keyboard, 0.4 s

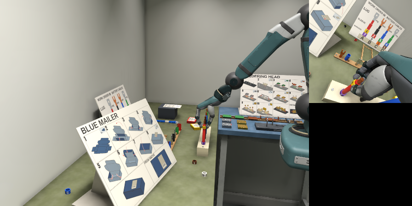R 226 386 1119, -4 99 -10, -87 1 49, 10, tips 15 32 124, 24 58 125, 6 57 125. Base. Camera 1339, 0 25 97, 100 0 0

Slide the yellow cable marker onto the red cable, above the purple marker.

> f50 k1 l1 x10 thumb -1 -9 2 index 1 5 2 middle 0 5 2
